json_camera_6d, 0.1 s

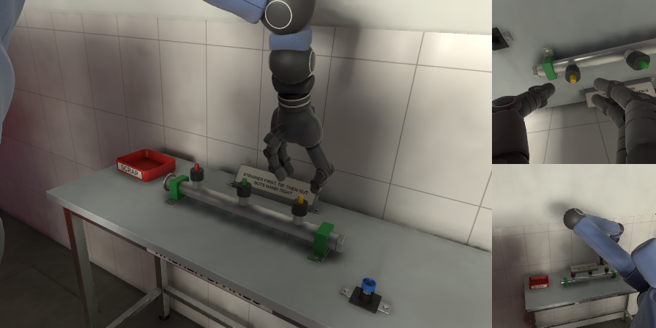R 116 30 758, 14 78 61, -67 -37 64, 62, tips 0 -43 176, 15 42 178, -15 42 178. Base. Camera 1293, 4 -92 -40
{"arm": {"position": [0.116, 0.030, 0.758], "rotation": [-0.725, 0.503, -0.471, -0.674, -0.375, 0.637], "gripper": 0.062, "thumb": [0.000, -0.043, 0.176], "index": [0.015, 0.042, 0.178], "middle": [-0.015, 0.042, 0.178]}, "base": [0.000, 0.000, 0.000]}

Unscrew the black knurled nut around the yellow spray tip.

{"arm": {"position": [0.116, 0.030, 0.759], "rotation": [-0.904, 0.356, -0.239, -0.403, -0.515, 0.757], "gripper": 0.063, "thumb": [0.000, -0.044, 0.176], "index": [0.015, 0.042, 0.178], "middle": [-0.015, 0.042, 0.178]}, "base": [0.000, 0.000, 0.000]}
